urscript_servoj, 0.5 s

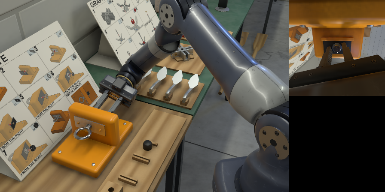R joints 67 76 59 61 101 22, 415 -347 78, 61 77 -21, -79 55 -29, 30. Torso joints 516. Base. Camera 410 379 666, -14 -79 -59, -98 17 -1
servoj([1.1702, 1.3181, 1.0370, 1.0619, 1.7573, 0.3844])
rq_move(185)
set_torso([0.516])
set_base([0.000, 0.000, 0.0000])

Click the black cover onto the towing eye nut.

servoj([1.2027, 1.1505, 1.1751, 0.9196, 1.5898, 0.3941])
rq_move(162)
set_base([0.000, 0.000, 0.0001])
